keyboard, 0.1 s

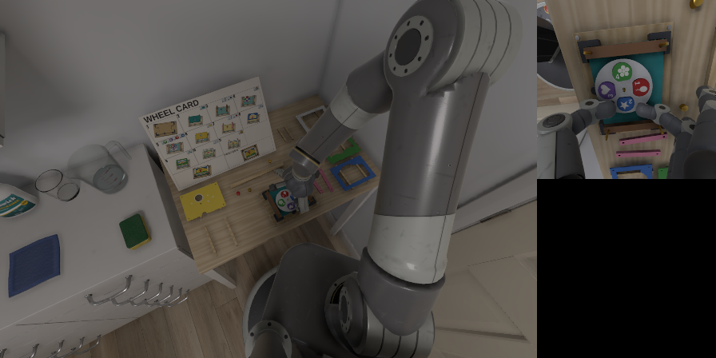R 94 827 367, -4 100 2, -30 -3 95, 28, tips 0 -27 158, 30 112 166, 0 24 160, -30 108 170. Base. Head 20 62. Camera 861, 0 88 47, 100 0 0

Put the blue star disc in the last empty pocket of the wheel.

> r7 index 0 3 -2
